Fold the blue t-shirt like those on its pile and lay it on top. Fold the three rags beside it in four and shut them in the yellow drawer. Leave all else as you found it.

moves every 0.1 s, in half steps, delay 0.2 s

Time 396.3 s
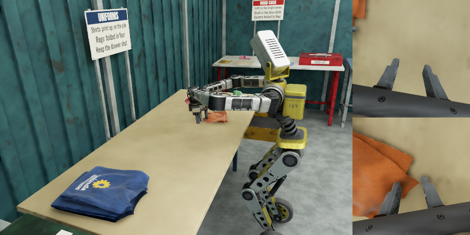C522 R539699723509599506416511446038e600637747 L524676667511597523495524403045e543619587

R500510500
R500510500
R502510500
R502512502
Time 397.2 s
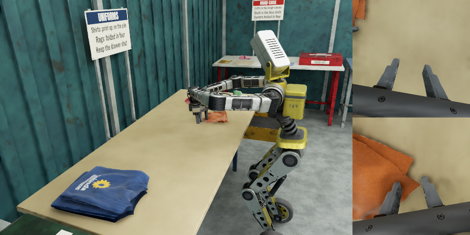C522 R539701723508600506416510446038e600638748 L524676667511597523495524403045e543619587

hold
R504510504502500498497
R506510503
R506510503502500498497
R509510505
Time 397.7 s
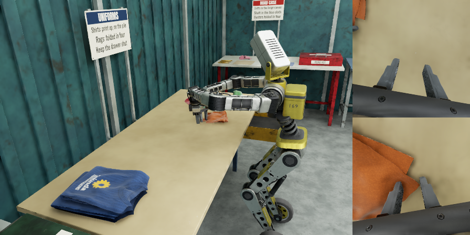C522 R539701722508600505416509446032e601639748 L524676667511597523495524403045e543619587

R509508505502500498496
hold
R507508505502500498497
R509510507
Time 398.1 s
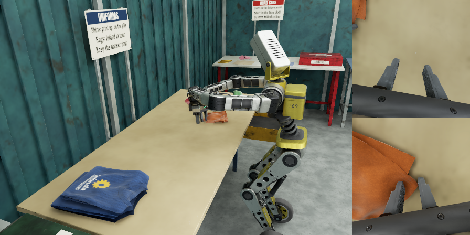C522 R539701723507600505416509446026e601639749 L524676667511597523495524403045e543619587

R509510505500500498497
R509510507
R507510505502500498497
R507510505
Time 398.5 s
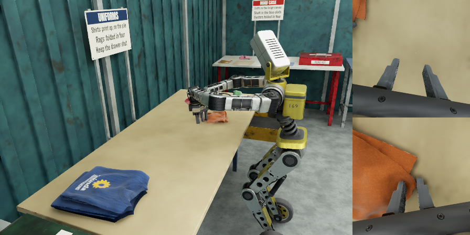C522 R540701723508600505416509446020e602639750 L524676667511597523495524403045e543619587

R504510504502500498497
R507508505500500498500
R504510504500500500497
R504510504
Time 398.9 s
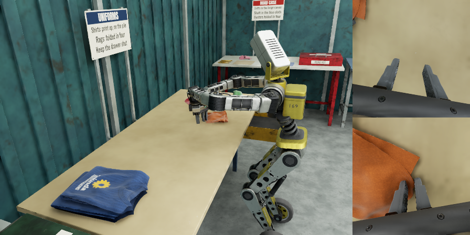C522 R541701724509599506416511446014e602639750 L524676667511597523495524403045e543619587

R504510504500500500497
R504510504
R504510504500500500495
R507508505
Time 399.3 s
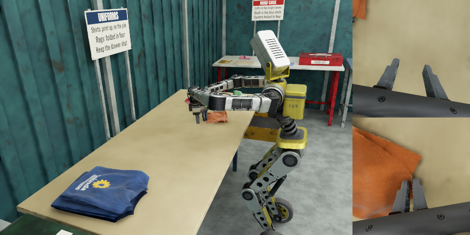C522 R542701724508599506416510446007e602639750 L524676667511597523495524403045e543619587

R507508505
hold
R504510504
hold
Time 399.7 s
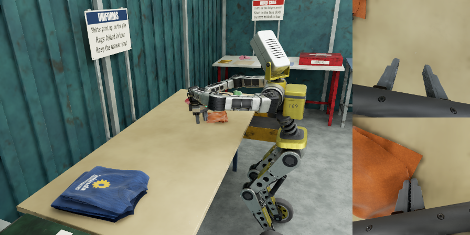C522 R542701725508599506416510446002e603639751 L524676667511597523495524403045e543619587

hold
hold
R507492505492502505500 L501500506502506502500
R511474507485504512500 L503500510502510502500
R513460509481504516500 L505500512502512502500
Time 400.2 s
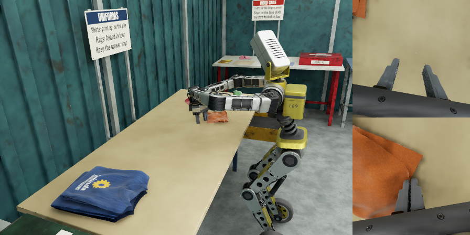C522 R543700725508600505416510446002e604639753 L524676667511597523495524403045e543619587

R513456507481504514500 L505500512502512504500
R523462510485506510500 L506504518500514504500
R535470511488508505500 L508504523498518504500
R539472512490510503500 L509504527497518506500
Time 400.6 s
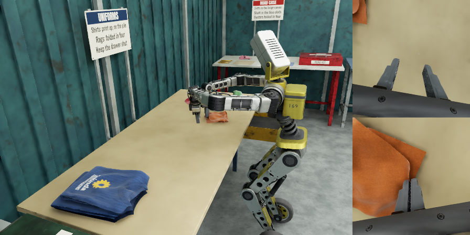C522 R546692727498600492414494449002e614637762 L525676670511597524485525404045e543620589

R539472512490510501500 L509504527497518506500
R541472512490510501500 L509506525497518506500
R541474512490508501500 L509506525499518506497e497496528
R541474512492508501500 L509506525499518506500e497492532
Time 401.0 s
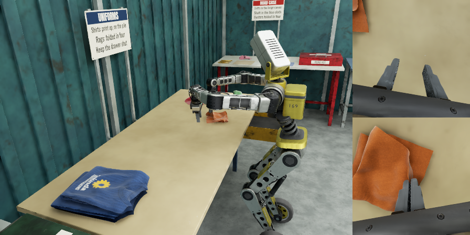C522 R554686729494599485411488455002e623636769 L527677675510597520471522407045e542620596

R539472512492510501500 L509504527499518506500
R540472514490510503500 L509504527498518504500
R542474514490508503500 L509504527496518504500
R541484512490510501500 L511508533497520506500
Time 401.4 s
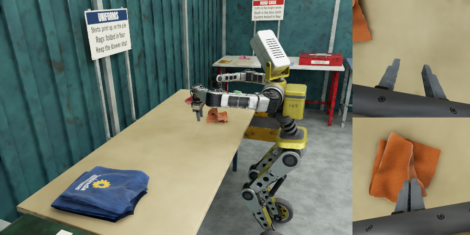C522 R563680732492598480409484463002e634635775 L529678681508598518458519411042e541619602

R541496512490510499500 L516510539497520506500
R541500512492512499500 L516512543496522504500
R544500514492512499500 L517512545496522504500
R544500514490510499500 L517512545496522504500
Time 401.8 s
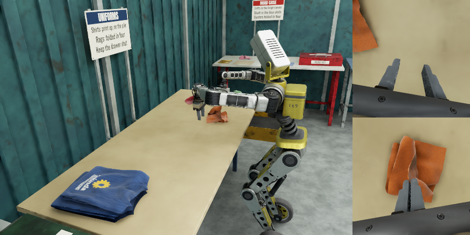C522 R572677734489596473406481471002e645635778 L532680688507599514444515418042e542620612

R543500512490510499500 L516510543497522506500
R543500512492512499500 L516510543497520506500e511498551
R539500512492510499500 L514510541496520504500e513500551
R525500508494506501500 L509506525e509498531
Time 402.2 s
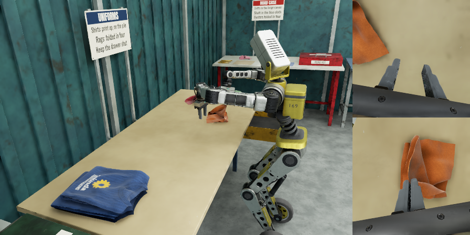C522 R582677737487594468404480480002e658634780 L536682698505599510431510428042e544621623

L503504508e503500510
L498500500500500502500
hold
L500500500500500500500
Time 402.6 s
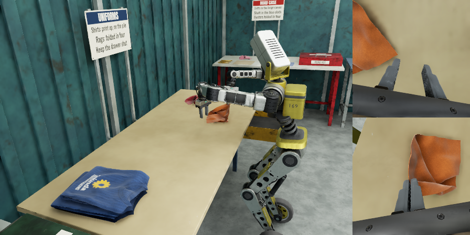C522 R586677738485593466403479484002e662634780 L537684702504600508426508433042e545620627

hold
hold
L514520519500500498495
L528540539499502494492
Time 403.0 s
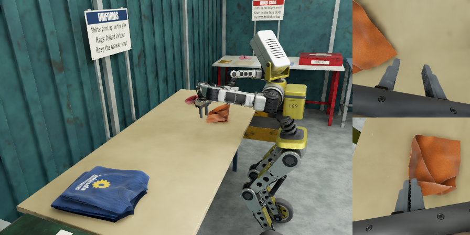C522 R586677738485593466403479484002e662634780 L537684702504600508426508434042e545620627

L535550549499502494500
L531548545500502496500
L519546528
L505540510500500498500
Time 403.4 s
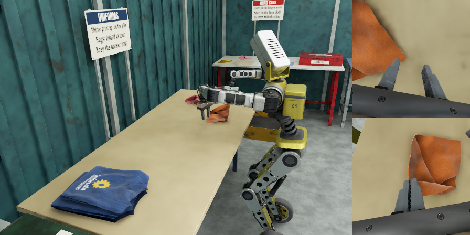C522 R586677738485593466403479484002e662634780 L543692710507599508425510434042e548627637

L500524500
L500508500
hold
hold
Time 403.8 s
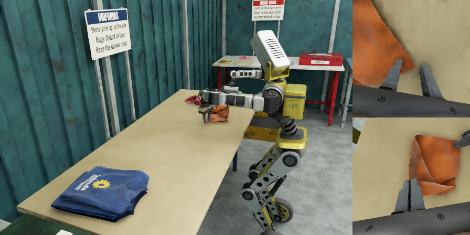C522 R586677738485593466403479484002e662634780 L544699713509599507425511434034e549631638

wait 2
L500502500
L500506500
L500508500
L500508500
L502508500
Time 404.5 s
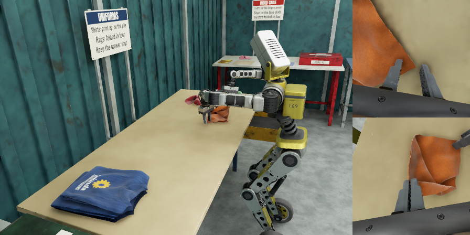C522 R586677738485593466403479484002e662634780 L544699713508599507425511434034e549631638

L502510500
L502510502
hold
hold
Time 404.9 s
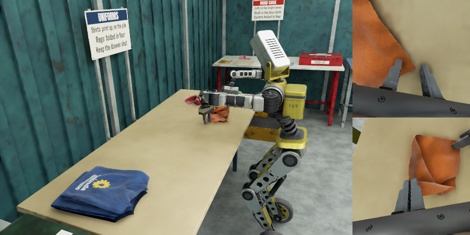C522 R586677738485593466403479484002e662634780 L544700713508599507425511434034e549632639

hold
L502508500
hold
L502508502500500498497
hold
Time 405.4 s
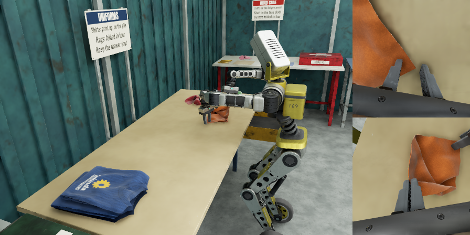C522 R586677738485593466403479484002e662634780 L544700713508599507425510434034e549632639

L504508504502502500497
hold
L507506505500500498497
hold
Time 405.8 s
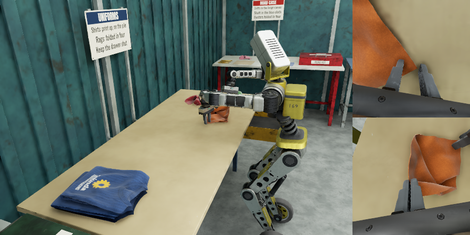C522 R586677738485593466403479484002e662634780 L544700713507600507425510435028e549632639

L509508505502500498497
L509508505
L507508505502500498496
L509508505
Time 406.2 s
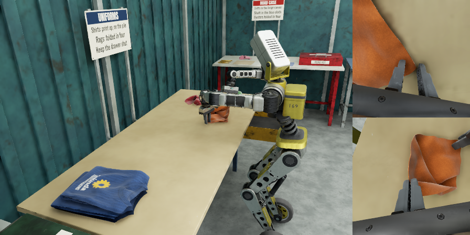C522 R586677738485593466403479484002e662634780 L545700713507600507425510434023e550632639

L506508503500500498497
L509508505
L506508503500500498497
hold
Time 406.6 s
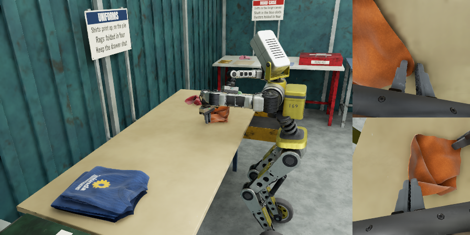C522 R586677738485593466403479484002e662634780 L546700714508599507425511434016e550632640

L504510500500500500497
L504510502
L504508502498500498497
hold
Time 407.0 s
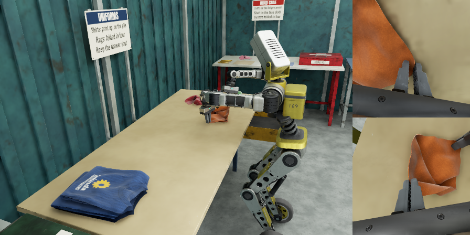C522 R586677738485593466403479484002e662634780 L546700715507599508425511434010e550632640

L504508500498500500495
L506508501
L506508503
hold
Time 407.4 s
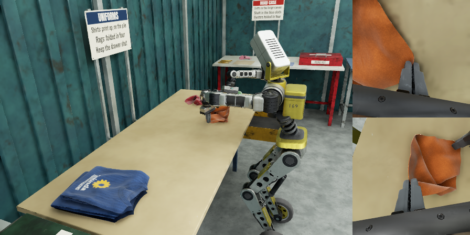C522 R586677738485593466403479484002e662634780 L547700715507599508425511434002e550632641

hold
hold
L500498496
L495488492
L491480491
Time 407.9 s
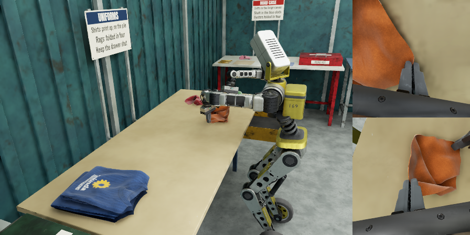C522 R586677738485593466403479484002e662634780 L547700715507599507425510435002e550632641

L491476491
L491476491
L493480491
L495488494
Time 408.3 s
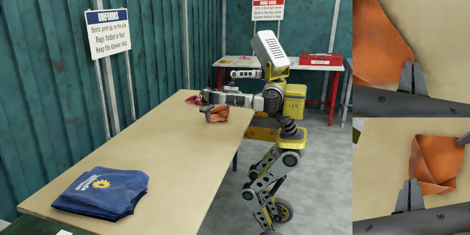C522 R586677738485593466403479484002e662634780 L545695713508599507425511434002e549630638

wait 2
L500500500
R498498500 L498498498500498500500
R492492501500504502500e496488500 L493486491502488502500
R484484500500508504500e494486501 L488474481504478504500
